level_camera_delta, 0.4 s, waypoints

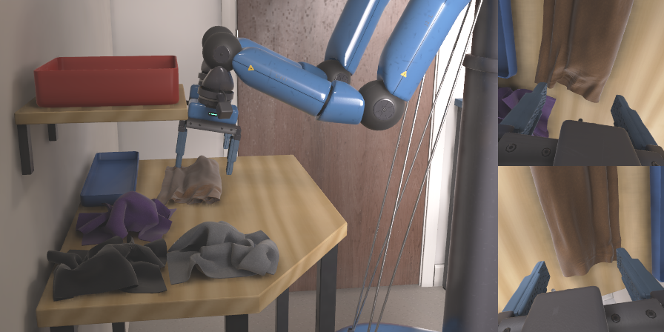R -105 325 1410, -17 98 -9, -98 -17 -8, 94. L -90 326 1202, -17 98 2, 98 17 8, 90. Base. Camera 402, 0 27 96, 100 0 0

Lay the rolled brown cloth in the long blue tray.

R501512492501501495500 L499511519501501496500 B500500500
